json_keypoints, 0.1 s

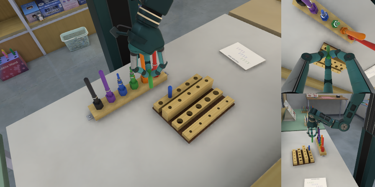R 408 -184 158, 0 0 -100, 2 100 0, 8, tips 0 -11 152, 11 6 152, -11 7 152. Camera 746 -411 546, -56 31 -77, 59 80 -11
{"arm": {"points": [407.9, -183.7, 278.2, 408.2, -198.4, 158.3, 408.8, -170.0, 158.2], "thumb": [0.0, -11.3, 151.8], "index": [11.2, 6.5, 151.9], "middle": [-11.4, 6.6, 151.5]}}

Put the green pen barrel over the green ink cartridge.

{"arm": {"points": [385.1, -189.0, 295.0, 386.6, -198.4, 174.9, 384.0, -178.5, 175.0], "thumb": [0.0, 0.6, 145.2], "index": [-4.1, -2.1, 142.4], "middle": [3.8, -2.5, 142.3]}}
